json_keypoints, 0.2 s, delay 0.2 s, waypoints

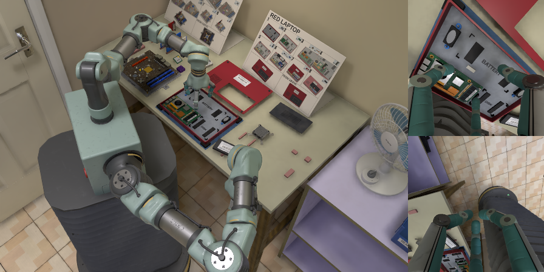R 346 -316 990, 0 0 -100, -92 39 0, 13, tips 0 -15 146, 13 7 146, -13 7 147. L 438 261 866, 0 1 -100, 100 1 0, 89, tips 0 53 146, 46 -27 147, -45 -26 147. Base. Camera -3 -848 2136, 24 57 -79, 93 -37 1
{"right": {"points": [346.1, -315.4, 1109.7, 361.9, -322.3, 989.8, 331.1, -309.2, 989.7], "thumb": [0.0, -15.1, 146.4], "index": [12.7, 7.3, 146.4], "middle": [-12.8, 7.0, 146.6]}, "left": {"points": [438.0, 260.4, 985.6, 492.4, 261.5, 865.5, 383.0, 260.9, 865.8], "thumb": [0.0, 52.9, 146.5], "index": [45.9, -26.7, 146.8], "middle": [-45.0, -26.1, 147.0]}, "base": [0.0, 0.0, 0.000]}

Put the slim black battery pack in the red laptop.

{"right": {"points": [346.2, -315.7, 1109.6, 362.2, -322.7, 989.7, 331.1, -309.5, 989.5], "thumb": [0.0, -15.2, 146.4], "index": [12.9, 7.5, 146.6], "middle": [-13.1, 7.2, 146.7]}, "left": {"points": [448.7, 140.4, 986.4, 501.5, 157.6, 866.7, 396.8, 124.4, 866.2], "thumb": [0.0, 52.7, 147.2], "index": [46.4, -26.9, 146.8], "middle": [-45.5, -26.3, 147.0]}, "base": [-0.3, 0.0, 0.000]}
